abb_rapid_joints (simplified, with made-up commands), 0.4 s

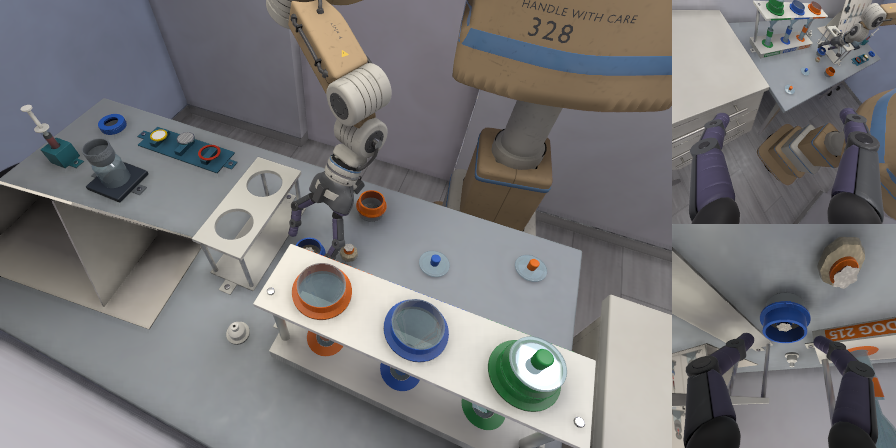R joints 94 47 -118 103 -62 -36 85, 472 -409 60, 47 -29 -83, 53 85 0, 71, tips 0 -44 146, 0 43 147. L joints 40 135 -42 131 -7 50 -153, 272 338 359, 40 -68 -61, -63 -69 36, 126, tips 0 75 146, 0 -74 147. Torso joints 642. Base. Camera 859 -237 688, -57 -17 -80, -27 96 -2
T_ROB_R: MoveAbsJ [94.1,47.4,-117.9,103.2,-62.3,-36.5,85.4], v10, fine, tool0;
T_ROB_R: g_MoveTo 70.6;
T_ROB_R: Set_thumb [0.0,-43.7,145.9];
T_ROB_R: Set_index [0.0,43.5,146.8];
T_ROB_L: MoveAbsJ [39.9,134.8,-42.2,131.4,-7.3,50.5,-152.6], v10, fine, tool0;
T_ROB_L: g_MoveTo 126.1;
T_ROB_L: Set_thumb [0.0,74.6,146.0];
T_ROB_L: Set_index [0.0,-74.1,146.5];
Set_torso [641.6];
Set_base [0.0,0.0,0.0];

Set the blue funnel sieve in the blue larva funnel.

T_ROB_R: MoveAbsJ [91.9,46.9,-118.3,101.9,-60.0,-37.8,84.4], v40, fine, tool0;
T_ROB_R: g_MoveTo 54.1;
T_ROB_R: Set_thumb [0.0,-35.0,145.9];
T_ROB_R: Set_index [0.0,34.9,146.8];
Set_base [-0.1,-0.2,0.0];
